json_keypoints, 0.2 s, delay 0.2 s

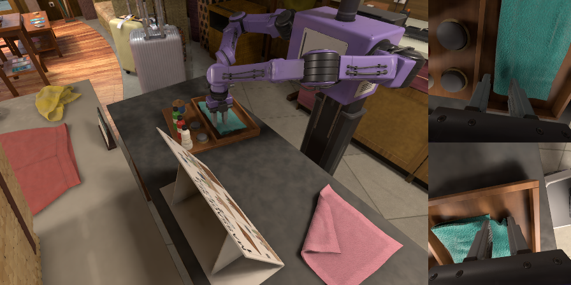R 388 -280 35, 8 -1 -100, -99 13 -9, 28. L 501 -100 64, 0 0 -100, -99 12 0, 33. Base. Camera 880 584 673, -33 -65 -68, -88 48 -2
{"right": {"points": [378.2, -278.5, 154.9, 412.1, -282.8, 37.4, 364.6, -276.8, 33.3]}, "left": {"points": [501.5, -99.9, 184.1, 475.3, -96.7, 64.1, 527.7, -103.1, 64.1]}, "base": [0.0, 0.0, 0.000]}

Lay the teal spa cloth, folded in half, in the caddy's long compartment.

{"right": {"points": [378.4, -278.9, 154.7, 402.6, -281.2, 36.3, 373.7, -277.5, 33.9]}, "left": {"points": [501.5, -100.0, 183.9, 475.4, -96.9, 63.9, 527.8, -103.3, 63.9]}}
